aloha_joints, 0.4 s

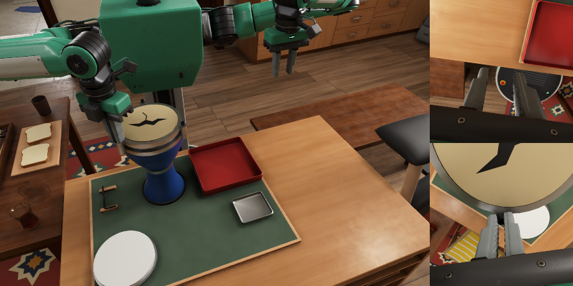R joints 109 37 -90 105 -72 96 -73, 539 -119 296, 1 0 -100, 61 79 1, 8. L joints 130 68 -101 122 -64 105 -121, 422 350 334, 0 1 -100, 7 -100 -1, 32. Torso joints 563. Base. Camera 1113 7 753, -72 14 -68, 23 97 -4
[2.267, 1.187, -1.767, 2.122, -1.121, 1.834, -2.107, 0.29, 1.908, 0.642, -1.578, 1.825, -1.260, 1.669, -1.279, 0.08, 0.563, 0.000, 0.000, 0.000]

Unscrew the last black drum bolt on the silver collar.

[2.266, 1.186, -1.767, 2.123, -1.121, 1.832, -2.106, 0.29, 1.844, 0.641, -1.499, 1.826, -1.298, 1.718, -2.179, 0.00, 0.563, 0.000, 0.000, 0.000]
